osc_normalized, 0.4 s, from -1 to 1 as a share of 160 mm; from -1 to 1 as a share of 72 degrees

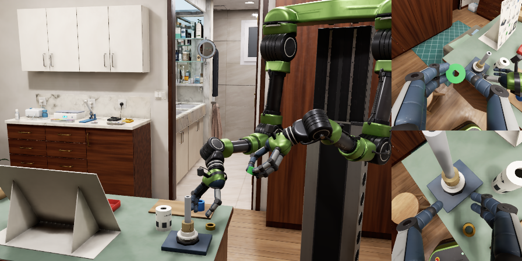R 594 -249 900, 56 -7 -82, -18 -98 -4, 52, tips 0 -35 146, 12 34 147, -12 34 147. L 594 -50 1082, 70 -35 -62, -45 -89 0, 24, tips 0 21 145, 12 -20 146, -12 -20 146. Base. Camera 1543 442 1399, -78 -59 -18, -60 80 1

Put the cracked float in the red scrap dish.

[0.112, 0.014, 0.078, -0.037, -0.121, 0.067, 0.17, 0.000, 0.000, 0.000, 0.000, 0.000, 0.000, 0.000, 0.000, 0.000, 0.000, 0.000, 0.000, 0.000, 0.000, 0.000, 0.86, 0.000, 0.000, 0.000, 0.000, 0.000, 0.000, 0.000, 0.000, 0.000, 0.000, 0.000, 0.000]
